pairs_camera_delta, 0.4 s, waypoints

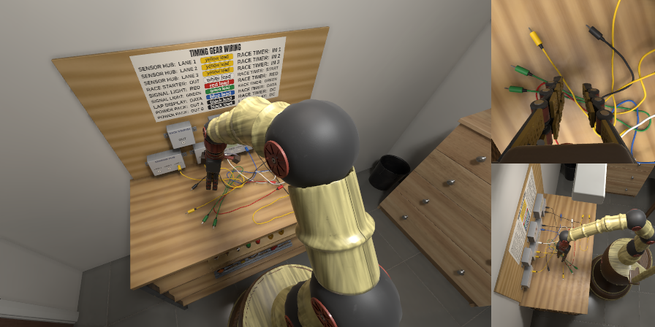R -140 80 820, -18 65 74, -1 -75 66, 29. Base. Head -22 48. Camera 776, 0 -67 -74

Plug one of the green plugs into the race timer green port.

position x=+6 y=+44 z=-30 rotation rx=-0.2 ry=-22.5 rz=-25.2 | base forward=+0 left=+0 turn_left=+0.0 | head pan=+0.2 tilt=+0.0
